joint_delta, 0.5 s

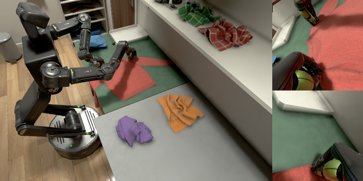R joints 73 2 -74 56 -124 57 -160, 624 73 817, 0 0 -100, 83 56 0, 0, tips 10 48 124, 21 46 124, 4 58 127, -12 47 122, -28 89 109. L joints 94 13 -113 127 55 -98 139, 359 43 816, 0 0 -100, -93 -37 0, 0, tips 18 -56 117, 22 -67 125, 4 -67 124, -12 -65 122, -28 -85 110. Torso joints 342. Base. Camera 151 -1047 1803, 28 59 -76, 90 -43 0

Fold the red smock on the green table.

R519507505520510524508500t507517493i499492496m500488496r500501500l500502500 L521508529510532489486500t503481487i498523492m500507497r500500500l500500500 B500500500
